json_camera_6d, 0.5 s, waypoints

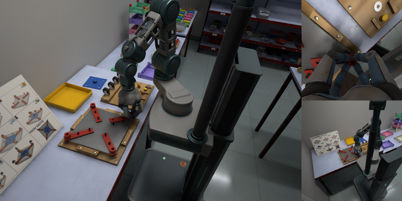R -97 64 998, 3 76 65, 95 19 -26, 18, tips 0 -18 156, 19 0 157, 0 19 157, -18 0 156. Base. Camera 754, 9 -77 -63
{"arm": {"position": [-0.097, 0.064, 0.998], "rotation": [0.325, -0.623, 0.711, 0.945, 0.194, -0.262], "gripper": 0.018, "thumb": [0.000, -0.018, 0.156], "index": [0.019, 0.000, 0.157], "middle": [0.000, 0.019, 0.157], "ring": [-0.018, 0.000, 0.156]}, "base": [0.000, 0.000, 0.000]}

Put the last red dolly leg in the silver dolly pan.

{"arm": {"position": [-0.098, 0.067, 0.998], "rotation": [0.326, -0.625, 0.710, 0.945, 0.193, -0.264], "gripper": 0.003, "thumb": [0.000, 0.007, 0.141], "index": [-0.019, 0.000, 0.128], "middle": [-0.001, -0.021, 0.127], "ring": [0.020, 0.000, 0.127]}, "base": [0.000, 0.000, 0.000]}
